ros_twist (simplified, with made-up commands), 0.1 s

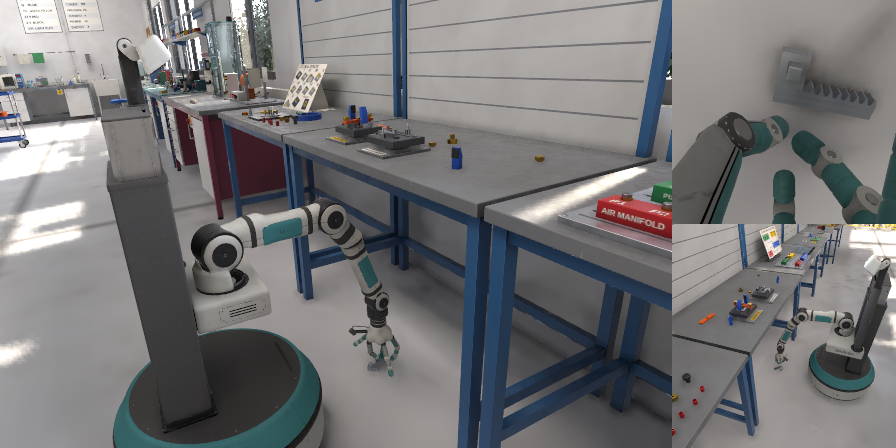R 598 69 59, 2 -2 -100, 99 11 2, 27, tips 0 -8 147, 113 -37 129, 8 11 147, -25 34 147, -113 -37 129. Base. Camera -99 -1179 1150, 38 86 -35, 90 -42 -6

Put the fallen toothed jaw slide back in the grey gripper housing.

twist: {linear: {x: 0.009, y: 0.001, z: -0.004}, angular: {x: 0.04, y: 0.03, z: -0.37}}
gripper: {position: 0.020}
thumb: {thumb_x: 0.000, thumb_y: 0.000, thumb_z: 0.000}
index: {index_x: 0.000, index_y: 0.000, index_z: 0.000}
middle: {middle_x: 0.000, middle_y: 0.000, middle_z: 0.000}
ring: {ring_x: 0.021, ring_y: -0.020, ring_z: 0.000}
little: {little_x: 0.000, little_y: 0.000, little_z: 0.000}
cmd_vel: {linear: {x: 0.000, y: 0.000}, angular: {z: 0.00}}
